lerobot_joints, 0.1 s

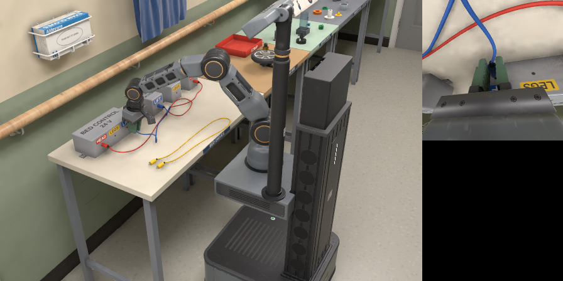R joints -22 30 86 -5 54 25, 563 190 48, 18 0 -98, 0 100 0, 15. Torso joints 298. Base. Camera -597 1437 1052, 45 -71 -54, -85 -52 -2
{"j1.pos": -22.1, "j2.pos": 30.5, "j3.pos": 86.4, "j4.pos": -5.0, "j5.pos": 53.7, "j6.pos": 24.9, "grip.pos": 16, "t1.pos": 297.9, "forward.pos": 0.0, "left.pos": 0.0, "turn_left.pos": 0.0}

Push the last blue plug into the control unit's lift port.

{"j1.pos": -21.7, "j2.pos": 31.7, "j3.pos": 84.5, "j4.pos": -5.0, "j5.pos": 54.3, "j6.pos": 24.4, "grip.pos": 0, "t1.pos": 297.9, "forward.pos": 0.0, "left.pos": 0.0, "turn_left.pos": 0.0}
